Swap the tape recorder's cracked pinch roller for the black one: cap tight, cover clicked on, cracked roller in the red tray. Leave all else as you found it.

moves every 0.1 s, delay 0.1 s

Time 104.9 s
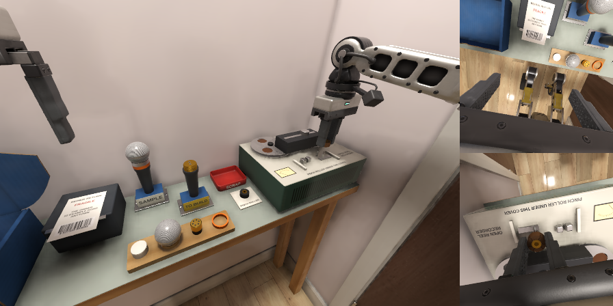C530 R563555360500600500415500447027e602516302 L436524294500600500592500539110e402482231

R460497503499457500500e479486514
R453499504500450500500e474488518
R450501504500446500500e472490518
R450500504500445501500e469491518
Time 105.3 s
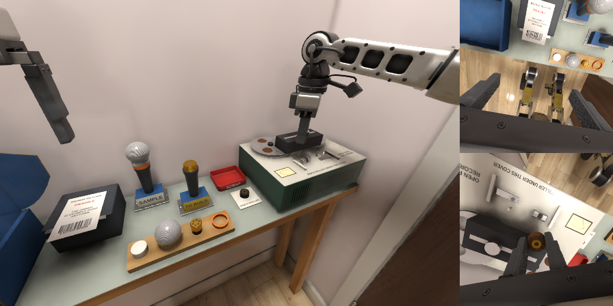C530 R547554362501600500463500407027e595512307 L436524294500600500592500539110e402482231

R450500503500446501500
R450500503500446500500
R450500504500446500500
R450501504500446500500
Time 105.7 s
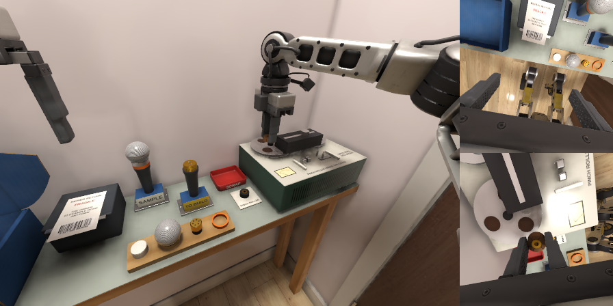C530 R521554363500600500553500415027e575509317 L436524294500600500592500539110e402482231

R451506504500446500500e460501513
R453512503500448500500e461504511
R462525503500458501500e471511509
R474537502500471501500
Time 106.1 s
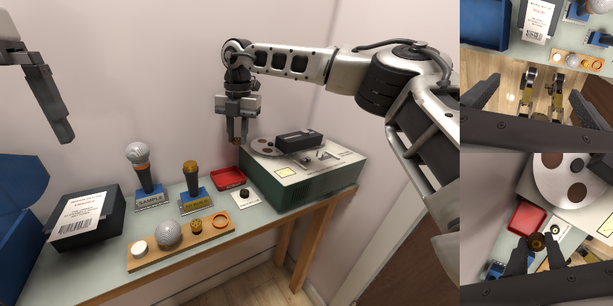C530 R503558364500600500595500468027e562510321 L436524294500600500592500539110e402482231

R487539501500485500500
R496533501500495500500
R499519500
R500506500
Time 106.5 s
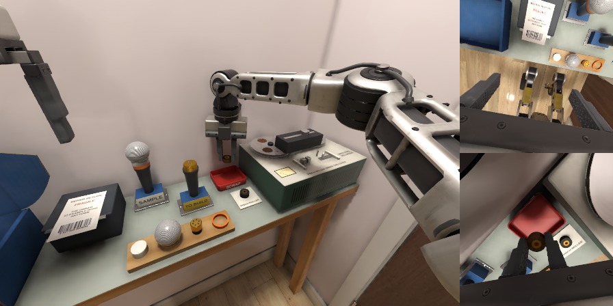C530 R498574365500600500599500488027e557517324 L436524294500600500592500539110e402482231

hold
R501500500500500500500
R501502500500499500500
R499511497500496500500
R498522494500493500500
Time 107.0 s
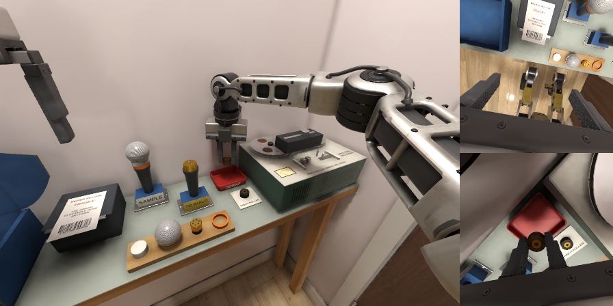C530 R498575365500600500599500488027e557518324 L436524294500600500592500539110e402482231

R498528494500493500500
R499528496500496500500
R500525498
R500522500
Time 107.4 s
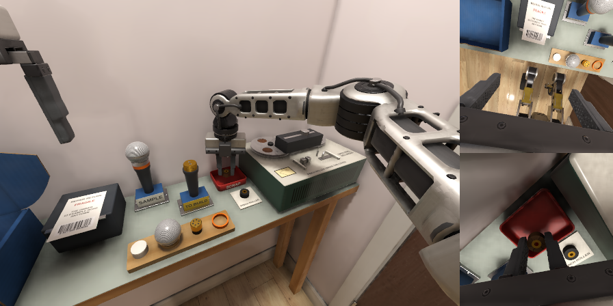C530 R497587363500600500600500497027e558524325 L436524294500600500592500539110e402482231

R500514500
R500504500500499500511
hold
hold
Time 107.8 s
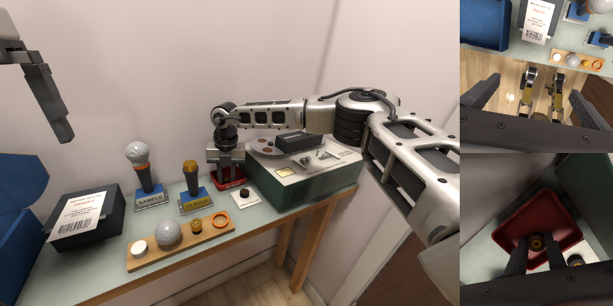C530 R497592363500600500600500498038e558526325 L436524294500600500592500539110e402482231

hold
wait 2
R500488500
R500476499500501500500
R502474497500507500500
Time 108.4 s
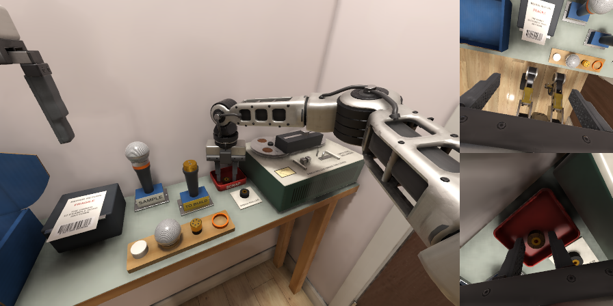C530 R497586362500600500600500497038e558523325 L436524294500600500592500539110e402482231

R506479494500514500503e508486496
R511487489500527500500e515487495
R516495483500539500504e522491494
R518500481500545500500e524493493
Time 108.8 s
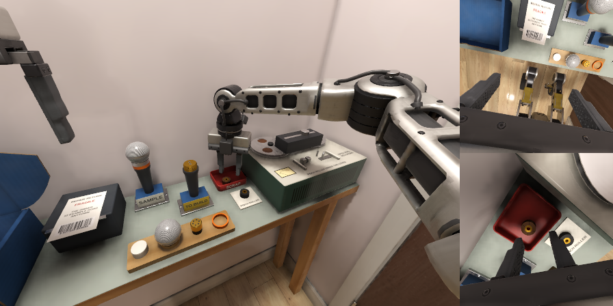C530 R501581359500600500594500467044e562519324 L436524294500600500592500539110e402483231

R519501480500547500500
R517500481500545500500
R515500484500538500500
R509500490500522500500
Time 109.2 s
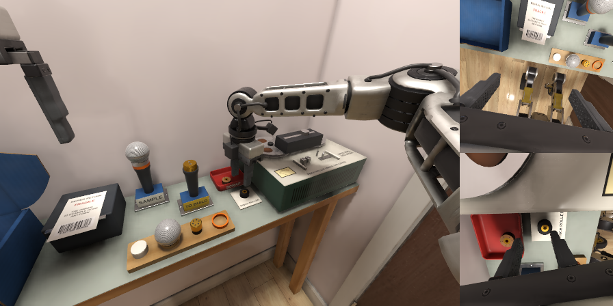C530 R509580350500600500553500415044e573517320 L436524294500600500592500539110e402482231

R503500497500508500500
hold
hold
R500512499
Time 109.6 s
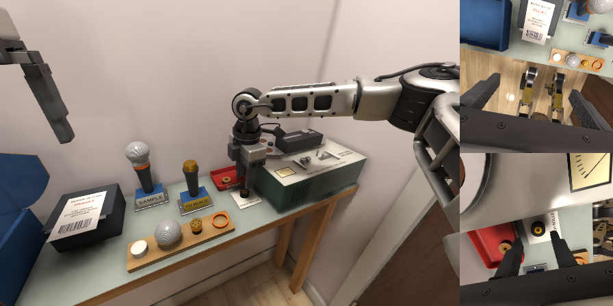C530 R510580349500600500541501409044e576516319 L436524294500600500592500539110e402482231

R501524498
R501527498
R500522499
R500513499
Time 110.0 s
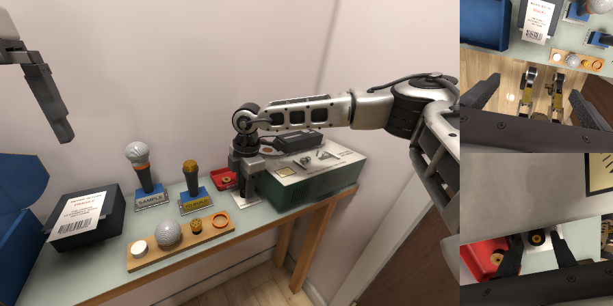C530 R510590348500600500541500409044e575520320 L436524294500600500592500539110e402482231

Re499498500
hold
hold
R500500500499500500460
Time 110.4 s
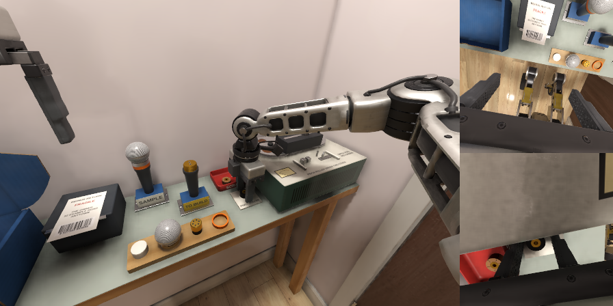C530 R510592348500600500541500409044e575520321 L436524294500600500592500539110e402482231

R500500500499500500460
R500500500500500500464
hold
R500497500
R500485501
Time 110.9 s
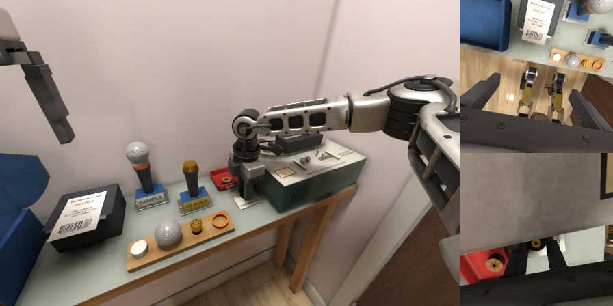C530 R510592348500600500541500409027e575520321 L436524294500600500592500539110e402482231

R500470501
R504460501500503500500
R510456502500507500500
R518456504500514500500
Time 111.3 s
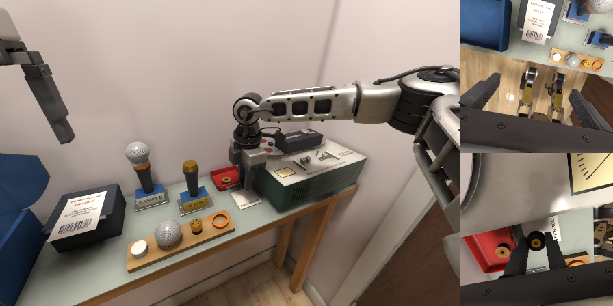C530 R511581348500600500540500408027e577516319 L436524294500600500592500539110e402482231

R527459506500522500500e516485487
R538466509500531499500
R546475510500537499500
R553485512500542500500
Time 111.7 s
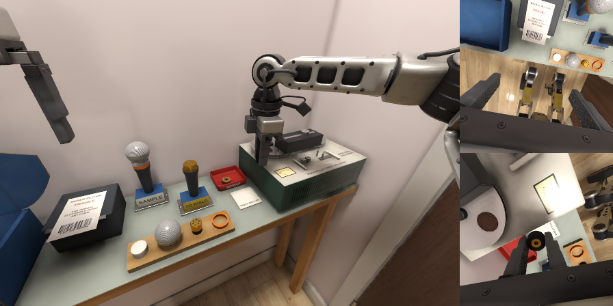C530 R526561352500600500500500400027e588511311 L436524294500600500592500539110e402482231

R557491513500545500500
R559494513500547500500
R557495513500546499500e522508484
R550496511500540499500e516505487
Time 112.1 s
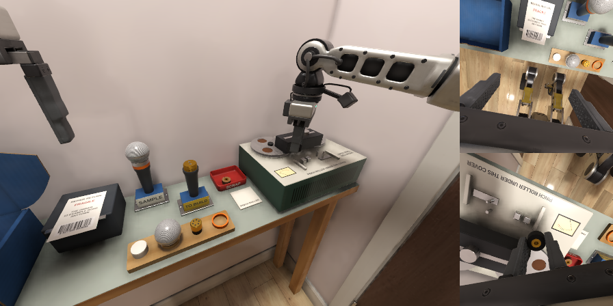C530 R548557356499600500443500418027e598514305 L436524294500600500592500539110e402482231

R540499509500532499500e512505490
R526507506500521499500
R513514504500511500500
R505511502500505500500
